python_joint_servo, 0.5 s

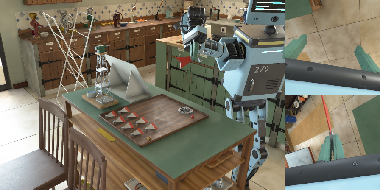R joints 149 67 -102 57 -97 87 -116, 491 -677 1371, 60 -22 -77, -80 -26 -54, 7. L joints 125 -2 -69 77 -70 113 -93, 360 -64 1306, 0 0 -100, 0 100 0, 110. Torso joints 500. Base. Camera 1576 -1125 1692, -90 18 -40, 20 98 -1
right.servo_j([2.599, 1.169, -1.789, 0.994, -1.699, 1.513, -2.018])
right.gripper.move(0.007)
left.servo_j([2.181, -0.036, -1.205, 1.343, -1.225, 1.977, -1.614])
left.gripper.move(0.110)
torso.move(0.500)
base.move(0.000, 0.000, 0.000)

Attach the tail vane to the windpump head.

right.servo_j([2.597, 1.167, -1.789, 0.992, -1.698, 1.511, -2.020])
right.gripper.move(0.000)
left.servo_j([2.181, -0.037, -1.206, 1.339, -1.226, 1.978, -1.617])
base.move(-0.132, -0.078, 0.116)
